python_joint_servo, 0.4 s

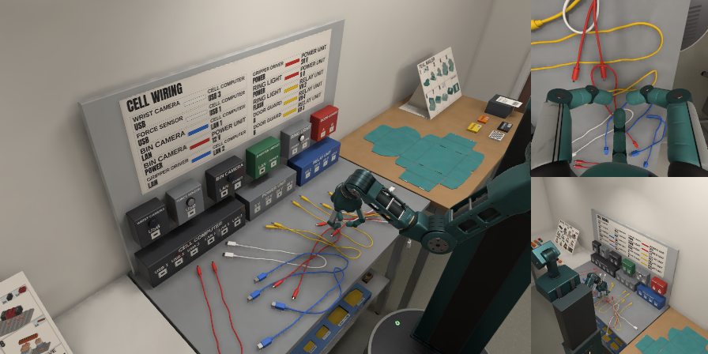R joints 72 23 100 -33 -98 -134, 158 -436 88, 0 1 -100, 65 76 1, 22, tips 0 -20 137, 17 10 136, -17 10 137. Torso joints 674. Base. Camera 1018 -64 976, -61 -50 -61, -64 77 1
arm.servo_j([1.262, 0.395, 1.746, -0.579, -1.709, -2.335])
arm.gripper.move(0.022)
arm.move_thumb(0.000, -0.020, 0.137)
arm.move_index(0.017, 0.010, 0.136)
arm.move_middle(-0.017, 0.010, 0.137)
torso.move(0.674)
base.move(0.000, 0.000, 0.000)

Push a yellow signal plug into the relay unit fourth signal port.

arm.servo_j([1.489, 0.476, 1.567, -0.470, -1.510, -2.466])
arm.gripper.move(0.023)
arm.move_middle(-0.017, 0.009, 0.136)
